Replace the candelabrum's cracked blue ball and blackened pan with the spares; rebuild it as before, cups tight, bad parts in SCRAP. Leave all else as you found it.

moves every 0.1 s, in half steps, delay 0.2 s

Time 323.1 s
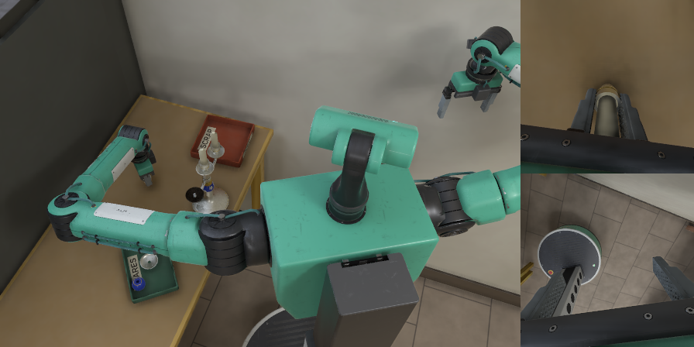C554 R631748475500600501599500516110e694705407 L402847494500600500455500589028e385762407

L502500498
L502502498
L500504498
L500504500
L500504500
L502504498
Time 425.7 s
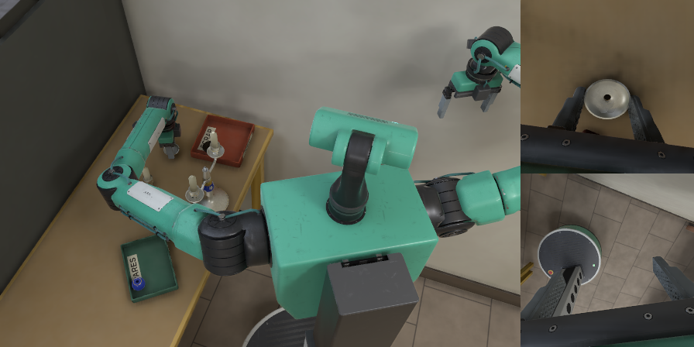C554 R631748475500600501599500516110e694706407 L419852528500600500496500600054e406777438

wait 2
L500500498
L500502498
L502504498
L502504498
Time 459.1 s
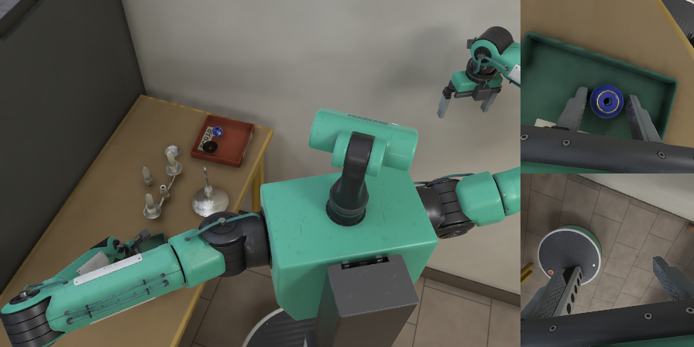C554 R631748475500600501599500516110e694705407 L419851414542588521545500411049e388739335

hold
hold
L502498498500500500494
Le502506498
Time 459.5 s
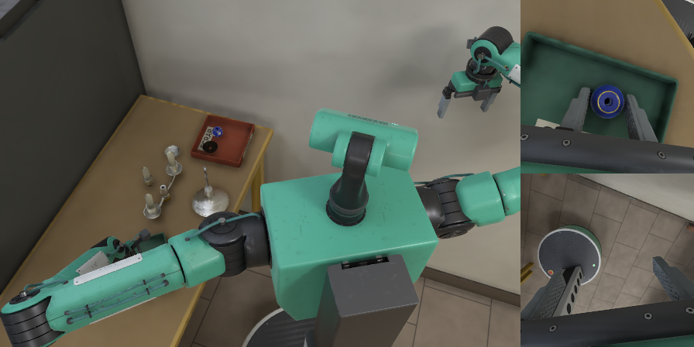C554 R631748475500600500599500516110e694705407 L419851415542588521545500411043e388739336

L502498498500500500494
hold
L500500498500500502494
hold
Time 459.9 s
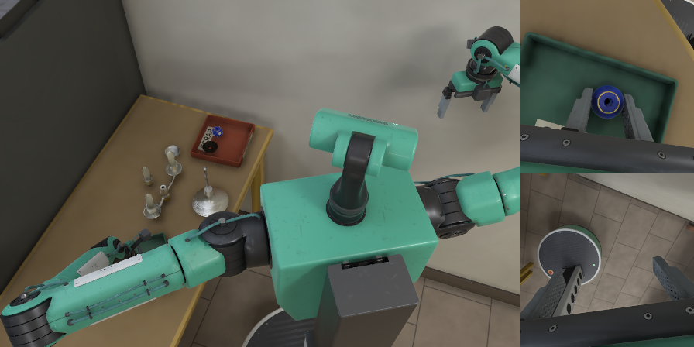C554 R631748475500600500599500516110e694705407 L419851415542588521545500411036e389740335

hold
L500486498
L500468500
L505440503
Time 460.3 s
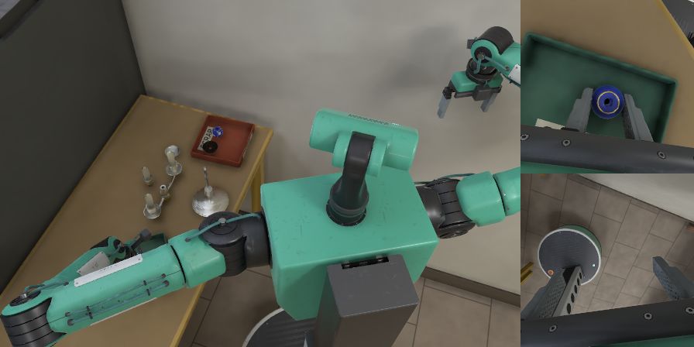C554 R631748475500600500599500516110e694705407 L419850415542588521545500411036e389740334

L512420514500496500500e521488464
L528410538500492500500e511494482
L543410566500488498500e495508507
L552418587500484498500
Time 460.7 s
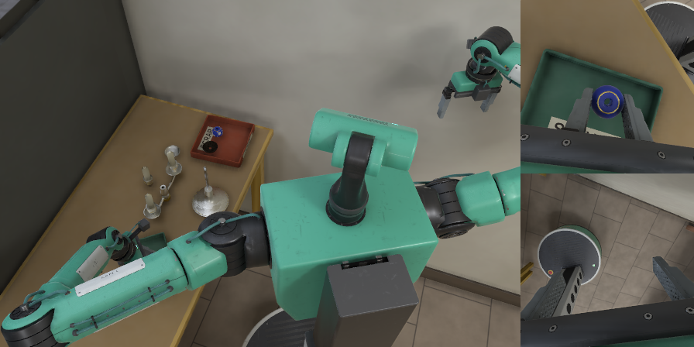C554 R631748474500600501599500516110e694705407 L421835419541589522547500412036e392737328

L556428594502482500500
L562436597502482500500
L562438599502482500500
L565444601500482500500
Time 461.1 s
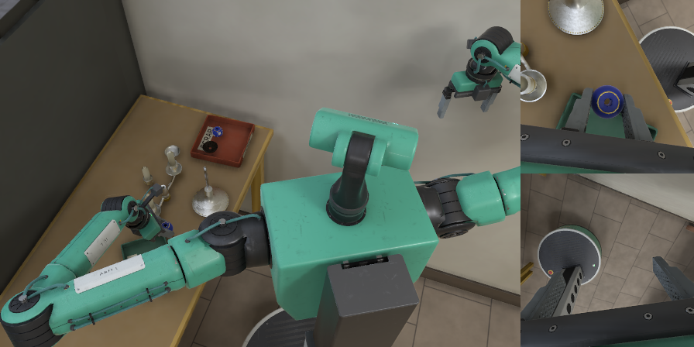C554 R631748475500600500599500516110e694705407 L433820438538588527558500418036e386740340

L563448601500482500500
L563450601502480498500
L560454598502480498500
L552464585502482500500
